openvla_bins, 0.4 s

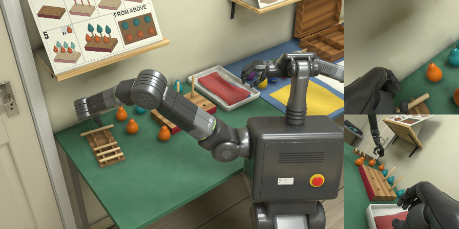R 333 -139 1708, -49 65 57, -86 -44 -25, 26, tips 15 26 125, 21 67 126, 4 68 125, -12 68 122, -27 69 109. L -298 22 1591, 17 61 77, 39 68 -62, 12, tips 18 -28 107, 18 -66 108, 6 -44 74, -10 -40 66, -22 -39 59. Base. Camera 1083, 0 -78 -62

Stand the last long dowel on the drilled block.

128 128 128 128 128 128 71 128 128 128 128 128 128 128 128 128 128 128 128 128 128 128 114 150 143 125 129 116 32 128 128 128 128 128 128 128 128 128 128 128 128 128 128 128 128 128 128
